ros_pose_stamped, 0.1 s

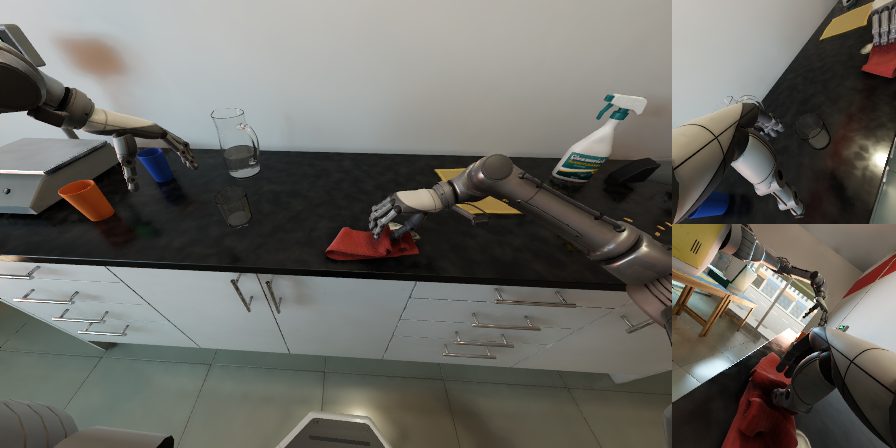R 532 -80 186, -10 49 -87, -17 85 50, 26, tips 15 29 134, 25 72 135, 7 72 135, -11 71 131. L 540 419 324, 0 0 -100, -87 50 0, 104, tips 9 10 133, 25 -112 135, 7 -112 135, -11 -113 132. Base. Head 5 43. Camera 137 8 583, 73 6 -68, 8 -100 0
right_pose: {position: {x: 0.5316, y: -0.0798, z: 0.1855}, orientation: {x: 0.095, y: -0.961, z: -0.257, w: 0.025}}
right_gripper: {position: 0.0263}
right_thumb: {thumb_x: 0.0151, thumb_y: 0.0293, thumb_z: 0.1342}
right_index: {index_x: 0.0249, index_y: 0.0719, index_z: 0.1355}
right_middle: {middle_x: 0.0067, middle_y: 0.0718, middle_z: 0.1353}
right_ring: {ring_x: -0.0111, ring_y: 0.0714, ring_z: 0.1310}
left_pose: {position: {x: 0.5398, y: 0.4190, z: 0.3244}, orientation: {x: 0.500, y: -0.866, z: 0.001, w: 0.002}}
left_gripper: {position: 0.1037}
left_thumb: {thumb_x: 0.0088, thumb_y: 0.0100, thumb_z: 0.1331}
left_index: {index_x: 0.0250, index_y: -0.1123, index_z: 0.1346}
left_middle: {middle_x: 0.0066, middle_y: -0.1125, middle_z: 0.1355}
left_ring: {ring_x: -0.0113, ring_y: -0.1131, ring_z: 0.1317}
base: {forward: 0.0000, left: 0.0000, turn_left: 0.000}
head: {pan: 0.081, tilt: 0.750}

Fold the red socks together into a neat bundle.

right_pose: {position: {x: 0.5338, y: -0.0906, z: 0.1874}, orientation: {x: 0.096, y: -0.966, z: -0.239, w: 0.022}}
right_gripper: {position: 0.0256}
right_thumb: {thumb_x: 0.0149, thumb_y: 0.0297, thumb_z: 0.1344}
right_index: {index_x: 0.0250, index_y: 0.0714, index_z: 0.1356}
right_middle: {middle_x: 0.0066, middle_y: 0.0714, middle_z: 0.1354}
right_ring: {ring_x: -0.0111, ring_y: 0.0718, ring_z: 0.1309}
left_pose: {position: {x: 0.5396, y: 0.4189, z: 0.3245}, orientation: {x: 0.500, y: -0.866, z: 0.001, w: 0.002}}
left_thumb: {thumb_x: 0.0085, thumb_y: 0.0099, thumb_z: 0.1328}
left_index: {index_x: 0.0250, index_y: -0.1125, index_z: 0.1346}
left_middle: {middle_x: 0.0066, middle_y: -0.1126, middle_z: 0.1354}
left_ring: {ring_x: -0.0112, ring_y: -0.1133, ring_z: 0.1316}
head: {pan: 0.083, tilt: 0.750}
